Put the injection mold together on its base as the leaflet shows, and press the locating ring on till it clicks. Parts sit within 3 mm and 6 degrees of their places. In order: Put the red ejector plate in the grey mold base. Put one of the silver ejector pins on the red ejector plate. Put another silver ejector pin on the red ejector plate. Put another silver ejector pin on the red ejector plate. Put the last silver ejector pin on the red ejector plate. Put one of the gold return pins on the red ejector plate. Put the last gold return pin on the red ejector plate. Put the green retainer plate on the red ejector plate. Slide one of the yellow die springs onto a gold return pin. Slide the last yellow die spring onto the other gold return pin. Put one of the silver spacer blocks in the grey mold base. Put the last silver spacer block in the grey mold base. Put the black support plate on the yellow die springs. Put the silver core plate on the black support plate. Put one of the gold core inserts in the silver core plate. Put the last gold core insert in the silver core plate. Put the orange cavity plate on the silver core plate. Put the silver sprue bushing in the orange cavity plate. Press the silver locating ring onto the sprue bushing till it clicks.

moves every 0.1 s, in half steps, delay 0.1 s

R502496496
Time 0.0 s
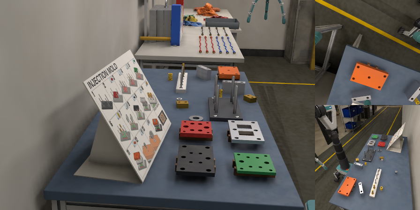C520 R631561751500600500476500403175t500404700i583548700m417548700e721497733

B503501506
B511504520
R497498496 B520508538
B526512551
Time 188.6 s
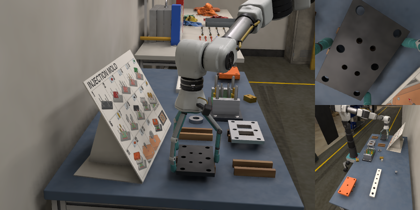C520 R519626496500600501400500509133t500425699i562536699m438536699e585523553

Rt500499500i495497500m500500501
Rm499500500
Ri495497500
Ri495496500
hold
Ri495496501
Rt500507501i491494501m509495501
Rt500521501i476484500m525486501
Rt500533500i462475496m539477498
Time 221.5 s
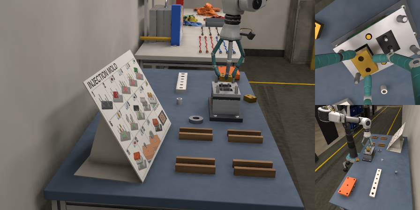C520 R563599620497600505409499458038t500469699i513508699m474516699e647500649

R504508497
R501508498
R501510498
R501510498
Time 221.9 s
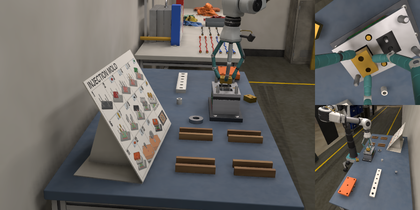C520 R563602620497600506409499459038t500469699i513508699m474516699e647500648

R501508498
R504506497501500503500
R504502497
R504500497
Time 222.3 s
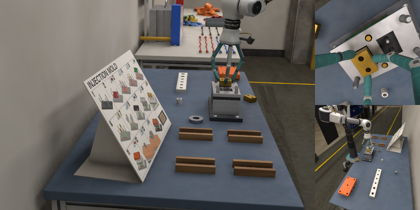C520 R563604620496600506409499458038t500469699i513508699m474516699e647501648

R502498496i486490494m517488495
R503498495
R505496494
R505496494
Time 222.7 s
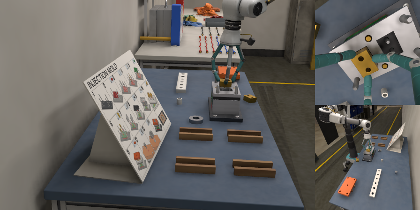C520 R563604620496600506409498458038t500469699i513508699m474516699e647501648

R505498494
R505500496499500497500
R501504498496500495500
R499506502494500495500
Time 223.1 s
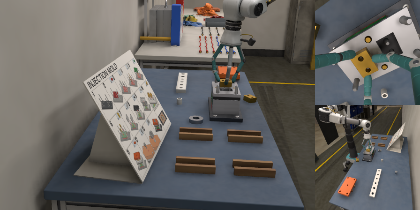C520 R563604620496600505409499458038t500469699i512508698m473516699e646501648

R499508502492500494500
R499508502492500494500
R497506501
hold
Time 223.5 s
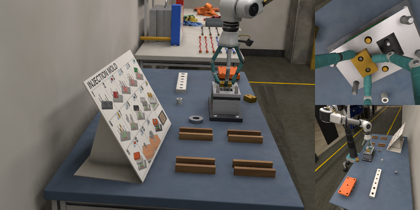C520 R563607620500600501409500458038t500469699i513508698m474516699e645502648

hold
hold
R501498498t500508498i491494496m511492497
Rt500502500i498499500m503498500
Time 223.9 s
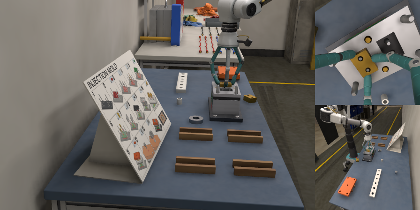C520 R563607620500600500409500458038t500468699i513507698m474515699e645502648

Rt500499500i500501500m499500500
Rt500499500i501501500m498501500
Rt500499500i502501500m498501500
Rt500499500i502501500m498501500
Rt500494500i509506500m493504500
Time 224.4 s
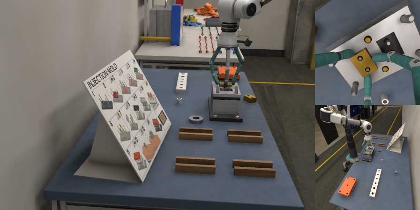C520 R563607620500600500409500458043t500466699i515508699m473516699e644502648

Rt500492500i517510500m491505501
Rt500495500i520512500m491505501
Rt500500501i516510500m494503501
Rt500503501i505503501m495502501
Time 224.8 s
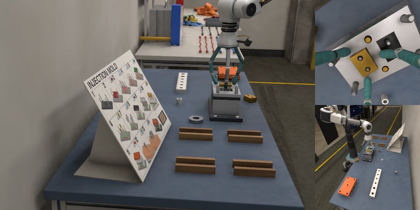C520 R563607620500600500409500458067t500459699i533519699m465520699e644502648

R503500499t500504500i498499501
Rt500501500i500500501
Rt500501500i497498500m503498500
Rt500515497i482489496m519489496
